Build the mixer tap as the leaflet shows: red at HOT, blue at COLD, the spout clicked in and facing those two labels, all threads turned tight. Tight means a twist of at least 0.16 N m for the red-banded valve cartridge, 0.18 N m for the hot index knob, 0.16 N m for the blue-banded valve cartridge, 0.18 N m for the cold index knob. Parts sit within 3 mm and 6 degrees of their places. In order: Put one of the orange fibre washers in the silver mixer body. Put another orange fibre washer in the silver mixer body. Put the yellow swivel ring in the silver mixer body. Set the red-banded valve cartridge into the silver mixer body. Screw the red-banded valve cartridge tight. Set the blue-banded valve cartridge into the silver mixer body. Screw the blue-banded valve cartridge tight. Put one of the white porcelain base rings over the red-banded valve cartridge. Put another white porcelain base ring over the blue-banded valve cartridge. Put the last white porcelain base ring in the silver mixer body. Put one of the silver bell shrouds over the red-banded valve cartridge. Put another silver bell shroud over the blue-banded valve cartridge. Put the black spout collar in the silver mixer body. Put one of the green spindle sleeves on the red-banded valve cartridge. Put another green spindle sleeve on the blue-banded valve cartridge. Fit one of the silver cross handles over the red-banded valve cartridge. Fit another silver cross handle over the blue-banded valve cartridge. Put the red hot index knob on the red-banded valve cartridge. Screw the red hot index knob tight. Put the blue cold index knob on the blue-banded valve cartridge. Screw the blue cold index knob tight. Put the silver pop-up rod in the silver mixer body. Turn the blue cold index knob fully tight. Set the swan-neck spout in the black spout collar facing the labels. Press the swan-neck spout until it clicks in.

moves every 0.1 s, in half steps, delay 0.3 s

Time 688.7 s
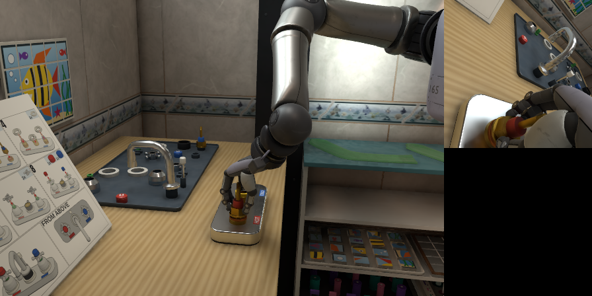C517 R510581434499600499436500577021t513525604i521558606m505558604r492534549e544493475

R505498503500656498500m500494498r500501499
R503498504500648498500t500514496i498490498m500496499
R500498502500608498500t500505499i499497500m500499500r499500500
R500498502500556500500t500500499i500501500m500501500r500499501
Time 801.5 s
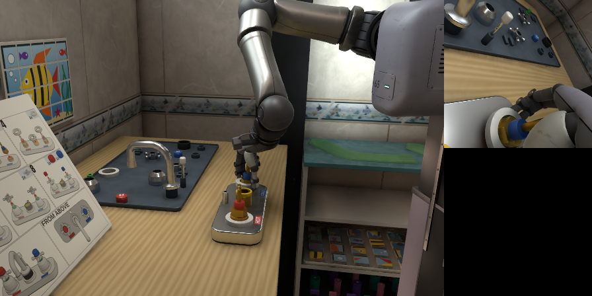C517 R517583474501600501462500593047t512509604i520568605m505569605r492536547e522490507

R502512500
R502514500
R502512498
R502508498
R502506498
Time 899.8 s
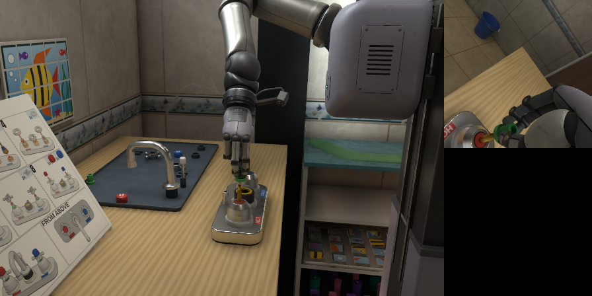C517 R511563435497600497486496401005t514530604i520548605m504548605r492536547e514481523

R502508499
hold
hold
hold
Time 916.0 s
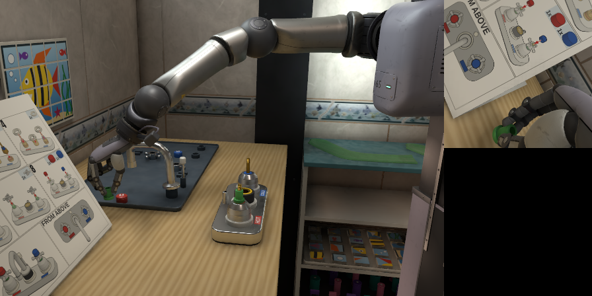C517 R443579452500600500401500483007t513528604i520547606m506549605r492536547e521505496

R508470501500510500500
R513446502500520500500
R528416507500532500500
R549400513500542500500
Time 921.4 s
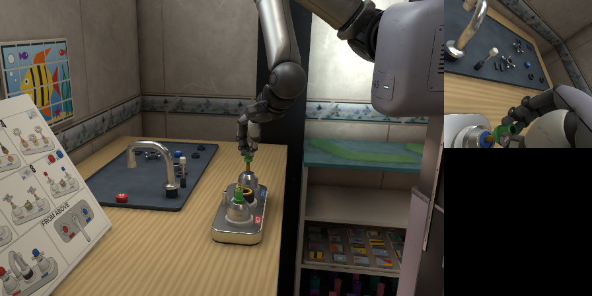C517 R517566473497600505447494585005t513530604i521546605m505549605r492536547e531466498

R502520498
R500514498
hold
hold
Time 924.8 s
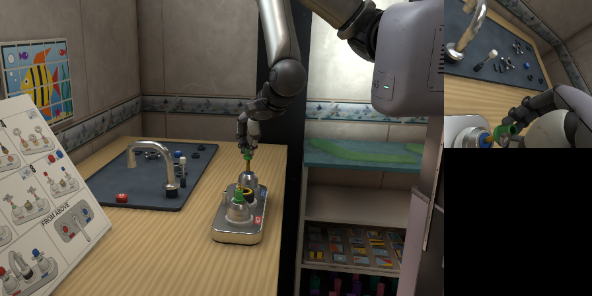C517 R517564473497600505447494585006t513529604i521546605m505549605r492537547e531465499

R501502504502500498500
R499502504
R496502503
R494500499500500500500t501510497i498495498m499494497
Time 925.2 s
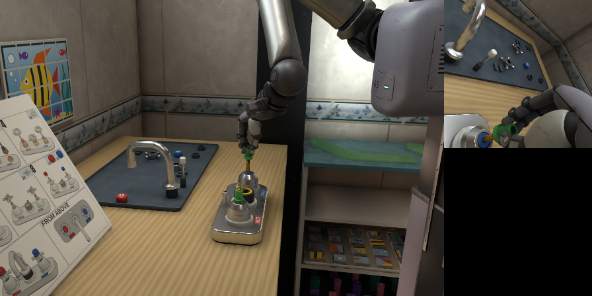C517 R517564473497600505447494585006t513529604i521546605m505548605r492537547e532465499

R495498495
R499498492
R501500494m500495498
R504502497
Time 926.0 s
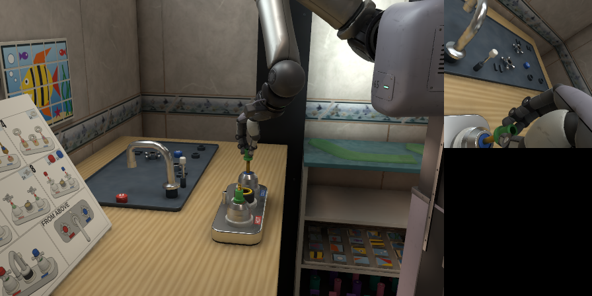C517 R516565473498600506447494585006t513529604i520547605m505549605r492537547e531466499

hold
R502510500
R502522500
R502532498
R502534498
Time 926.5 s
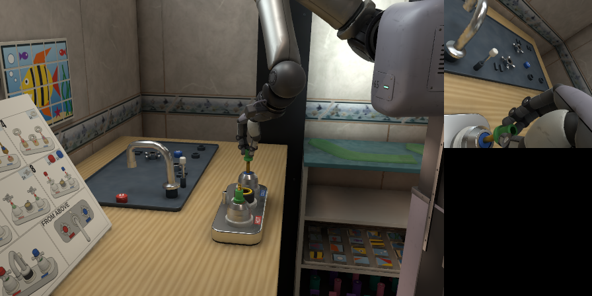C517 R517565473498600506447494584006t513529604i520547605m505549605r492537547e531466499

R500530498
R502524498
R500516498
R502512498
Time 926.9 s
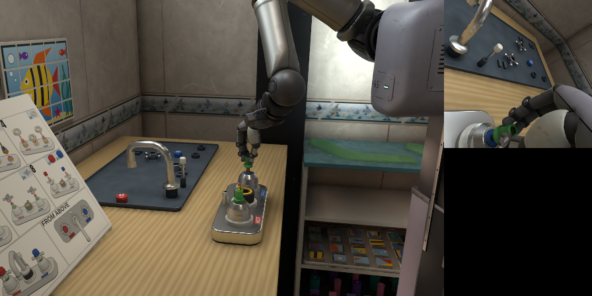C517 R517570473498600506447494584006t513529604i520547605m505549605r492537547e530469497

hold
hold
hold
hold
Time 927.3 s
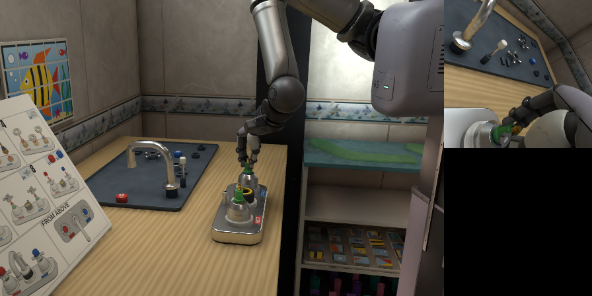C517 R517573474498600506447494584006t513529604i520547605m505549605r492537547e528471496

R500484498
R500468498
R500454498
R502448498t501511496i499493497m500493496
R502448498t501512496m500492496
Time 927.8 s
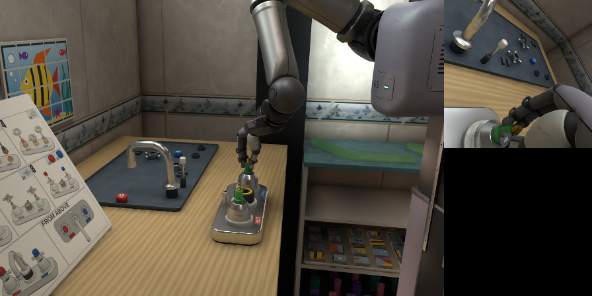C517 R517572473498600506447494584006t513529604i520547605m505549605r492537547e528471495

R502450498
R502464498i498494498
Rm500493497
R502492500
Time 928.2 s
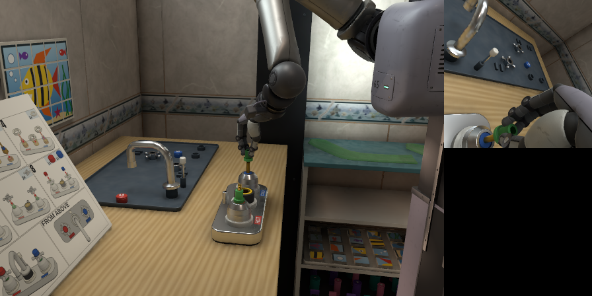C517 R517564473498600506447494584006t512529604i521546605m505549605r492537547e531466499

hold
hold
R500506500
R500514500502500500500
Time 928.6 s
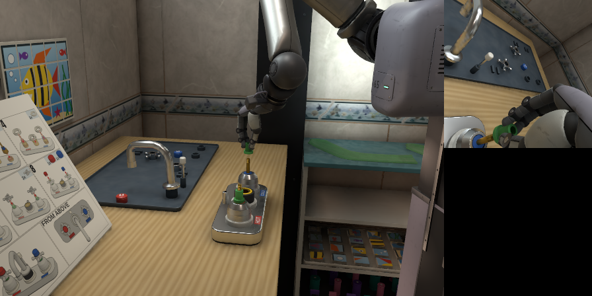C517 R517561473498600506447494584006t512529604i520547605m505549605r492537547e533463500

R500518500
R502516498
R502512498
R502510498
R500508500
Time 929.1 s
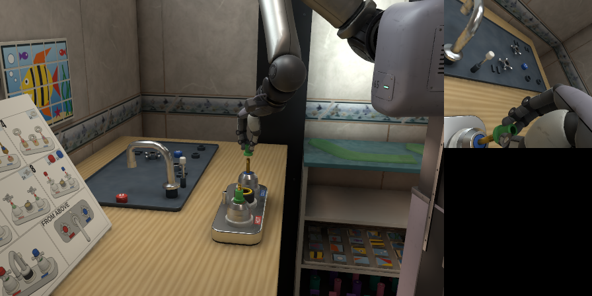C517 R517562474498600506447494584006t512529604i520547605m505549605r492537547e532464500

R500506500
hold
R502502498
hold
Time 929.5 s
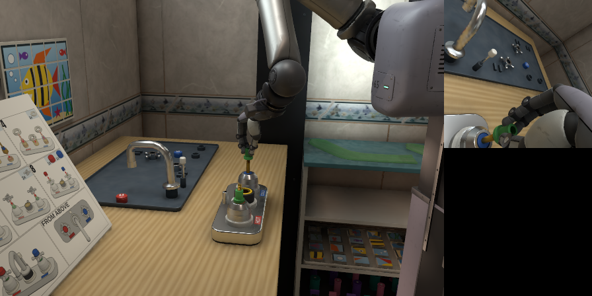C517 R517564473498600506447494584006t512529604i520547605m505549605r492537547e531466499

hold
hold
R502510498
R502522500
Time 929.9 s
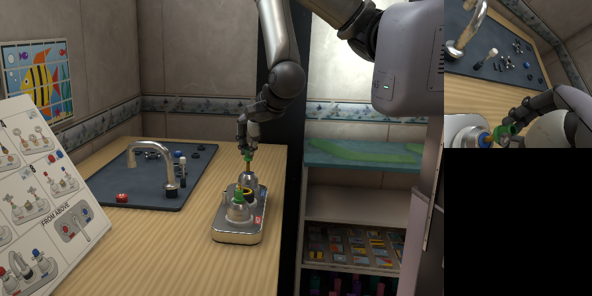C517 R517565473498600506447494584006t512529604i520547605m505549605r492537547e531466498

R500532500t502512496
R500534498
R500530498
R502524498
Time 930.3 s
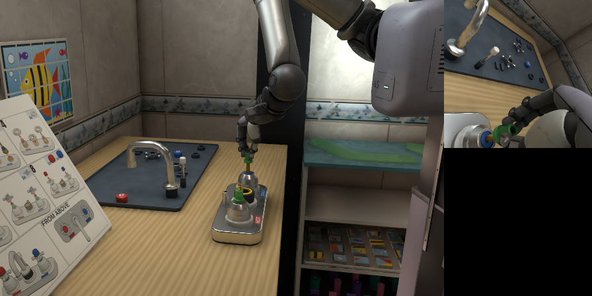C517 R517567474498600506447494584006t512529604i520547605m505549605r492537547e531467498

R500516498
R500512498
hold
hold
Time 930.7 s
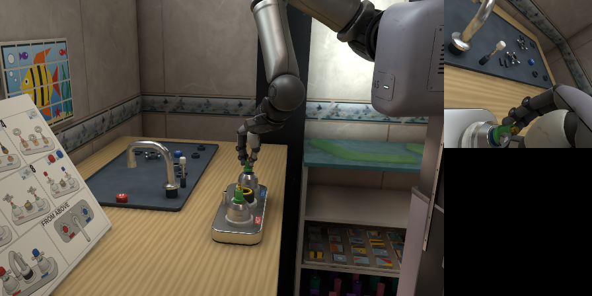C517 R517572474498600506447494584006t513529604i520546605m505549605r492537547e529470496

Rt502514495i498493497m499491496
Rt503515495i498492497
hold
hold
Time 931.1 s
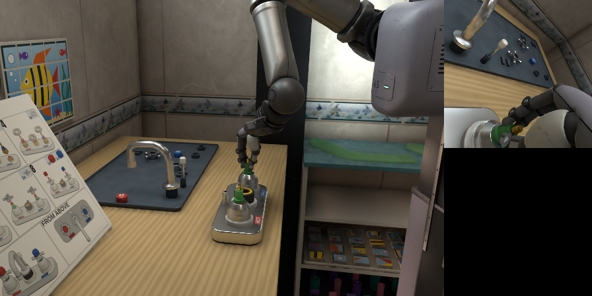C517 R517573474498600506447494584006t513529604i520546605m505549605r492537547e528471495

Rt501507498i499496499m500496498
Rt499500500i500499500m501500500
Rt500498500i500501500m500502500
Rt500497500i500503500m500503500
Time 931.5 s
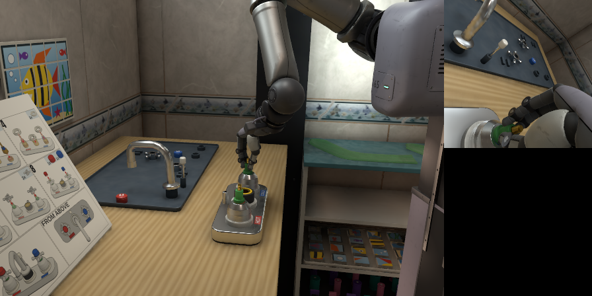C517 R517573474498600506447494584006t513530604i520547605m504548605r492537547e528471495

Rt500497500i500504500m500503500
Rt500494500i500509500m500506500r500499502
Rt500496500r500499504
Rr500499504
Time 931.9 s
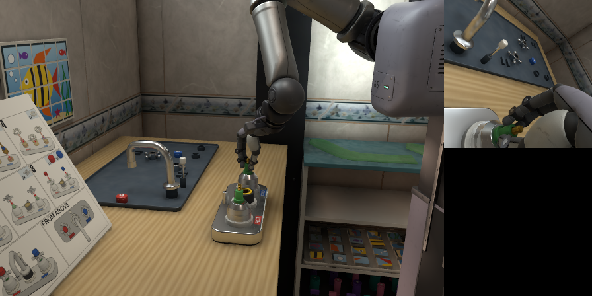C517 R516573473498600506447494584011t513527604i520549606m504551605r492537547e528471495

Rm501501500r500499505
Rr500499504
Rr500499503
Rr500499502
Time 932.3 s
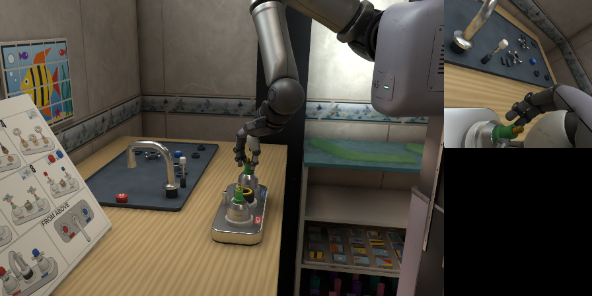C517 R516573473498600506447494584022t512522604i520557606m504557605r492535551e528471495

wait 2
R502484500
R502460500
R493436507t500492501i500507500m500508500
R478426524500504500500
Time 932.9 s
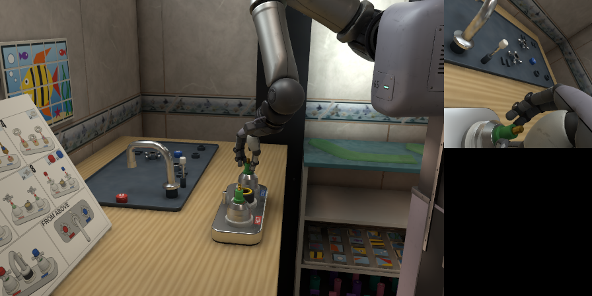C517 R516573473498600506447494584022t512522604i520557606m505557605r492534555e528471495

R456434551498506498500t500494500m500506500
R432456575498510498500
R415478593498512498500
R407490602498512500500
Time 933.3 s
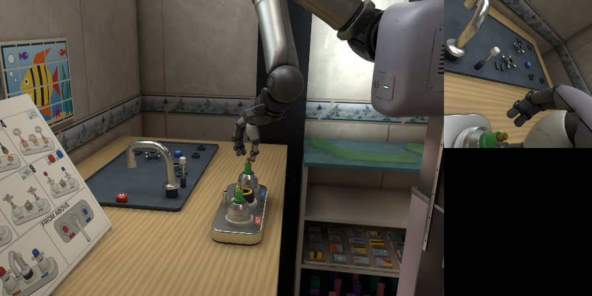C517 R515565475498600506447494585033t512517605i520562606m505562605r492534555e531466499

R405496605498512500500
R406496607498512500500
R406498607498514500500
R406498607498514500500
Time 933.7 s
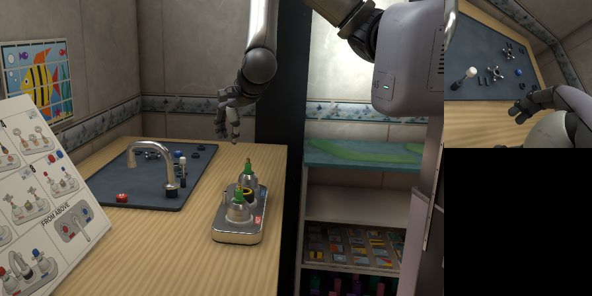C517 R504560487500600505452495588037t512515604i520564606m506564605r492534555e534463513

R406500607498514500500
R406500607498512502500
R405504605498512502500
R405506605498512502500
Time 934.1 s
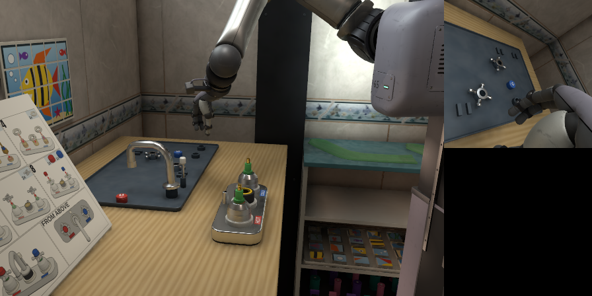C517 R488560504500600503458497591037t512515604i520564606m506564605r492534555e535466523

R405514605500512500500
R405520605498514500500
R408532600498514500500
R412544595498514502500
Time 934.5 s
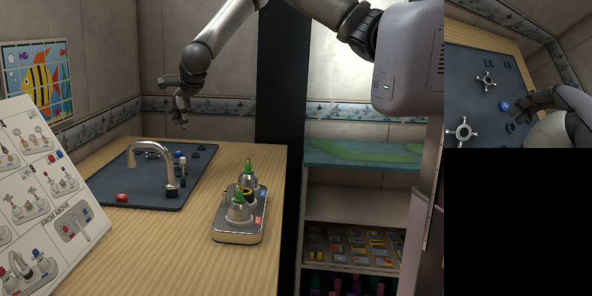C517 R473560521500600502465498594037t512515604i520564606m506564605r492534555e534472529

R426560583498512502500
R444574561498510502500
R464576539500508502500
R483568517
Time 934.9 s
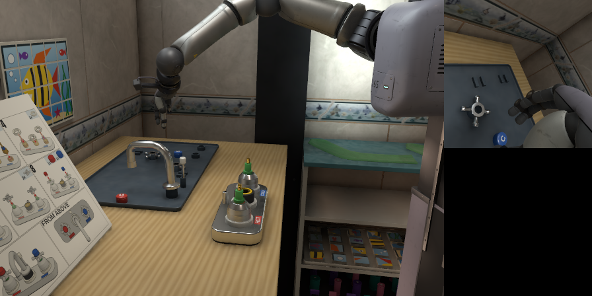C517 R458565537501600501472500596037t512515604i520564606m506564605r492534555e529483529

R493550505500502502500
hold
hold
R502502498
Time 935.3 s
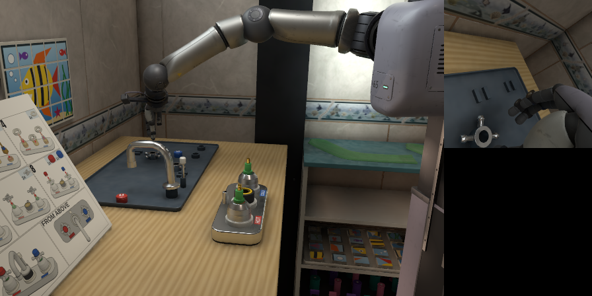C517 R450577546501600500477500597037t512515604i520564606m506564605r492534555e525499525

hold
hold
R502514500500502500500
R502530500500504500500
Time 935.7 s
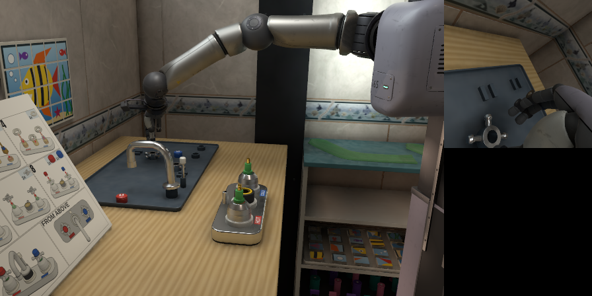C517 R450580546500600500477500597037t512515604i520564606m506564605r492534555e524502524

R502542500
R502540500
R502532500
R502522500
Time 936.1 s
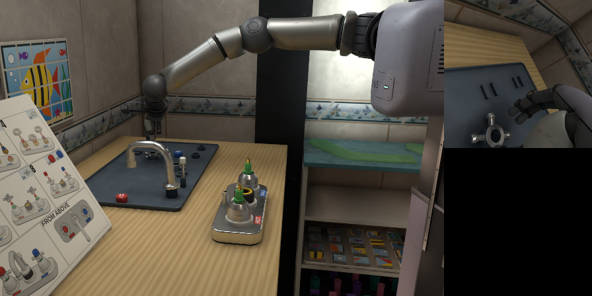C517 R450583546500600500478500598037t512515604i520564606m506564605r492534555e524504523

R502514498
R502510498t500504500i500494500m500495500
Rt500511500m500488500
Ri500493500m500492500
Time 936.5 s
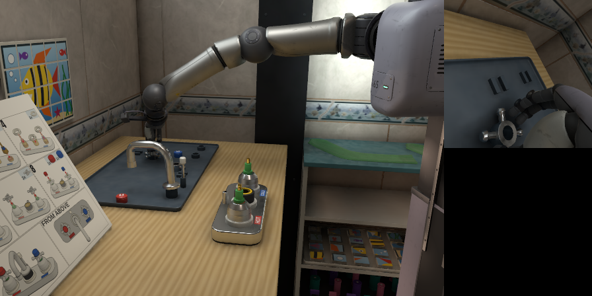C517 R450588547500600500479500598037t512515604i520564606m506564605r492534555e523510521

Rt500501500i500498499m500500499
Rt501506498i499494498m499497498
Rt502514496i499491498m499493497r500500498
Rt502520494i499489498m499490497
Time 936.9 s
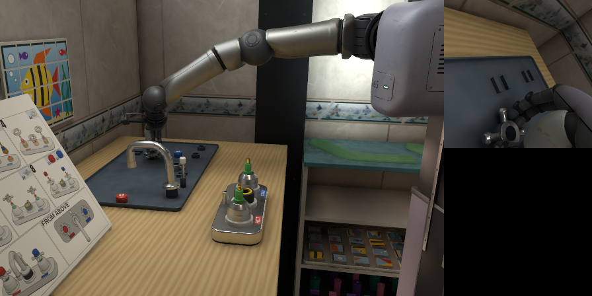C517 R450589546500600500479500598027t512520605i520559606m506558606r492534555e523511521

Rr500500497
Rt502520494i499489497
Rm500491497r500500498
Rr500500498
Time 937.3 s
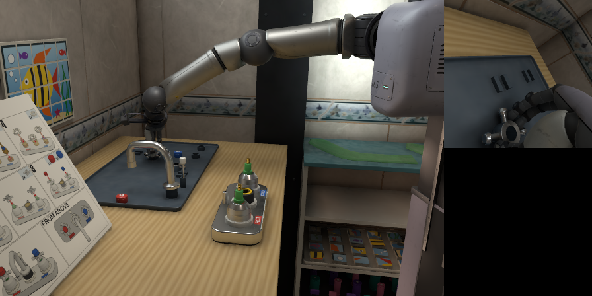C517 R450590546500600500479500598024t512520604i520558606m505557605r492534553e523511520

hold
Rm499491497r500500498
hold
R504496499r500501498
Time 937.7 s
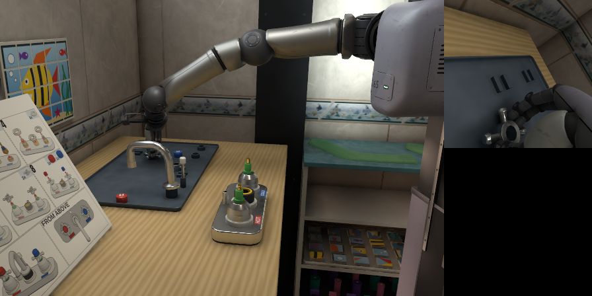C517 R450590546500600500479500598024t512521604i520557605m506557605r492534551e523511520

hold
hold
Rr500501499
hold
hold
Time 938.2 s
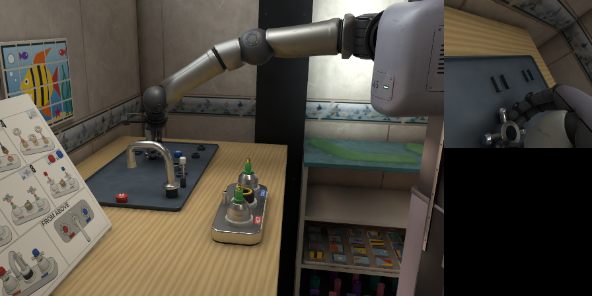C517 R450590547500600500479500598024t512521604i520557605m506557605r492535548e523511521

R502470498500496502500
R503442493500490502500
R508410486500476502500
R516394475500462500500
R526390455500454500500
R538396438500448498500
